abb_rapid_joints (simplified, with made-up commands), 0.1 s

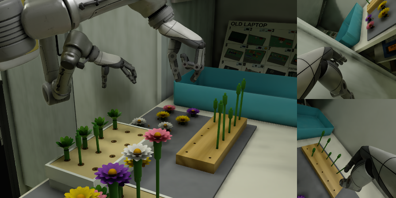R joints 70 58 -50 91 -116 76 -139, 698 -197 227, -2 0 -100, 100 9 -2, 10, tips 15 32 135, 17 70 136, 7 47 81, -11 43 71. L joints -1 7 -45 139 -51 -110 26, 396 207 72, 11 37 -92, -95 -24 -21, 104, tips 9 10 133, 25 -112 135, 6 -113 135, -11 -113 131. Torso joints 713. Base. Camera 769 -1013 459, -19 92 -34, 98 20 -1
T_ROB_R: MoveAbsJ [70.4,57.5,-50.4,91.2,-116.3,76.4,-138.5], v10, fine, tool0;
T_ROB_R: g_MoveTo 10.2;
T_ROB_R: Set_thumb [15.4,32.0,134.8];
T_ROB_R: Set_index [16.6,69.7,135.5];
T_ROB_R: Set_middle [6.6,47.1,80.6];
T_ROB_R: Set_ring [-10.5,43.4,70.8];
T_ROB_L: MoveAbsJ [-0.7,6.7,-44.7,139.2,-51.0,-110.3,25.6], v10, fine, tool0;
T_ROB_L: g_MoveTo 103.7;
T_ROB_L: Set_thumb [8.8,9.9,133.1];
T_ROB_L: Set_index [24.9,-112.4,134.9];
T_ROB_L: Set_middle [6.5,-112.6,135.3];
T_ROB_L: Set_ring [-11.3,-113.3,131.3];
Set_torso [713.1];
Set_base [0.0,0.0,0.0];

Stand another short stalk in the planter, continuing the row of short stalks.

T_ROB_R: MoveAbsJ [74.2,49.4,-52.9,81.7,-121.7,76.7,-135.4], v400, fine, tool0;
T_ROB_R: g_MoveTo 9.9;
T_ROB_R: Set_thumb [15.1,32.0,134.8];
T_ROB_R: Set_index [16.3,69.2,135.6];
T_ROB_R: Set_middle [6.3,46.5,80.1];
T_ROB_R: Set_ring [-10.6,43.3,70.9];
T_ROB_L: MoveAbsJ [-0.8,6.7,-44.7,139.3,-50.9,-110.3,25.6], v10, fine, tool0;
Set_base [-0.1,0.0,0.0];
